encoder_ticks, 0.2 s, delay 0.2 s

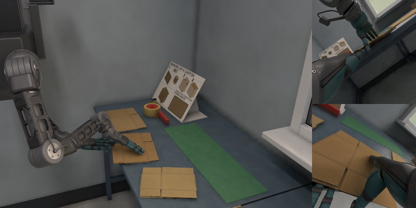R joints 6 34 -46 112 -4 -78 71, 422 -164 796, -5 2 -100, 95 -31 -6, 96, tips 23 -27 117, 28 147 92, 4 160 94, -17 148 93. L joints -12 5 -62 87 -75 -61 90, 313 -74 747, 45 -1 -89, -89 1 -45, 28, tips 56 -104 75, 27 -141 100, 5 -153 103, -17 -145 97. Torso joints 426. Base. Camera 178 -1431 1652, 29 86 -41, 95 -32 1
2117,2432,1523,3323,1999,1159,2858,96,23,-27,117,28,147,92,4,160,94,-17,148,93,1912,2102,1341,3043,1192,1359,3071,28,56,-104,75,27,-141,100,5,-153,103,-17,-145,97,426,0,0,2048

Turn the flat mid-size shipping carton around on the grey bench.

2140,2420,1536,3303,2054,1142,2827,96,16,-24,118,28,151,86,7,156,99,-19,141,102,1916,2148,1358,3107,1280,1420,2979,28,56,-104,75,26,-143,97,6,-157,97,-17,-144,98,426,0,0,2048
